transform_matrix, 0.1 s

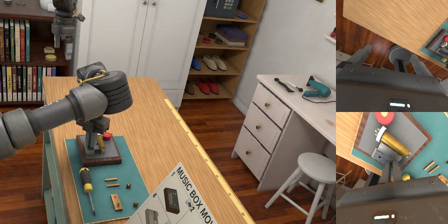R 510 -62 78, 0 0 -100, 54 -84 0, 8. L 546 319 278, 0 0 -100, 0 -100 0, 110. Base. Camera -24 -1012 910, 59 63 -51, 79 -58 20
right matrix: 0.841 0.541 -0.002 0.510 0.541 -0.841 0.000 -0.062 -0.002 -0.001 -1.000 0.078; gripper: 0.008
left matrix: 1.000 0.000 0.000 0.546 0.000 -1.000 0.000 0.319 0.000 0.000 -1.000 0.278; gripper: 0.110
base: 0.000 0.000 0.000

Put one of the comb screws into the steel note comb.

right matrix: 1.000 0.009 0.001 0.510 0.009 -1.000 -0.002 -0.062 0.001 0.002 -1.000 0.078; gripper: 0.000
